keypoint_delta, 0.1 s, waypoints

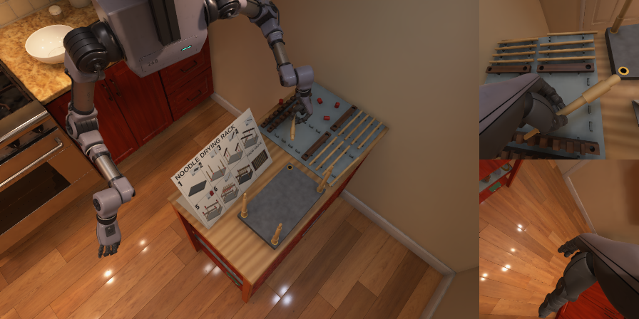R -507 1158 338, -61 79 7, 44 41 -80, 96, tips 15 -12 123, 26 105 124, 5 106 125, -16 106 122, -40 102 103. L 254 1102 862, -50 86 -10, -85 -47 22, 10, tips 15 -35 124, 22 -59 126, 5 -60 125, -12 -42 56, -28 -39 51. Base. Camera 1204, 0 86 51, 100 0 0

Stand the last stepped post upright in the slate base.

R500500500 L518502492473461452451461468t503473488i499517493m500513494r500501500l500500501 B500500500
